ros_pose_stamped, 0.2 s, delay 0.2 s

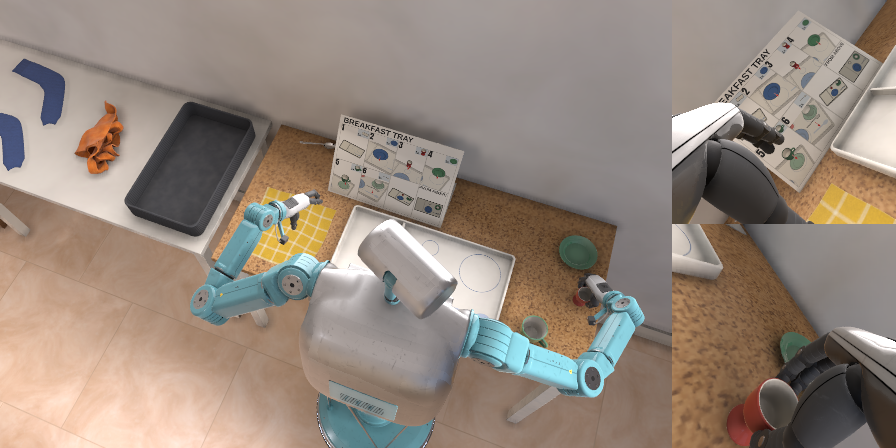R 444 -526 57, 9 5 -99, 87 49 11, 43, tips 15 15 124, 22 74 125, 4 72 125. L 348 371 192, 23 -11 -97, -88 40 -26, 96, tips 15 12 123, 21 -106 124, 4 -106 125. Base. Camera -419 -98 1847, 41 20 -89, 36 -93 -4
right_pose: {position: {x: 0.4443, y: -0.5261, z: 0.0565}, orientation: {x: 0.505, y: 0.862, z: 0.047, w: 0.026}}
right_gripper: {position: 0.0433}
right_thumb: {thumb_x: 0.0150, thumb_y: 0.0146, thumb_z: 0.1244}
right_index: {index_x: 0.0215, index_y: 0.0739, index_z: 0.1255}
right_middle: {middle_x: 0.0043, middle_y: 0.0720, middle_z: 0.1253}
left_pose: {position: {x: 0.3483, y: 0.3709, z: 0.1924}, orientation: {x: -0.535, y: 0.835, z: -0.109, w: 0.069}}
left_gripper: {position: 0.0960}
left_thumb: {thumb_x: 0.0151, thumb_y: 0.0120, thumb_z: 0.1231}
left_index: {index_x: 0.0212, index_y: -0.1056, index_z: 0.1242}
left_middle: {middle_x: 0.0041, middle_y: -0.1062, middle_z: 0.1253}
base: {forward: 0.0000, left: 0.0000, turn_left: 0.000}

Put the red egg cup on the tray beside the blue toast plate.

right_pose: {position: {x: 0.4443, y: -0.5259, z: 0.0666}, orientation: {x: 0.505, y: 0.862, z: 0.047, w: 0.026}}
right_gripper: {position: 0.0267}
right_thumb: {thumb_x: 0.0159, thumb_y: 0.0282, thumb_z: 0.1226}
right_index: {index_x: 0.0211, index_y: 0.0647, index_z: 0.1238}
right_middle: {middle_x: 0.0043, middle_y: 0.0683, middle_z: 0.1241}
left_pose: {position: {x: 0.3483, y: 0.3710, z: 0.1923}, orientation: {x: -0.535, y: 0.835, z: -0.109, w: 0.069}}
base: {forward: -0.0001, left: -0.0002, turn_left: 0.000}
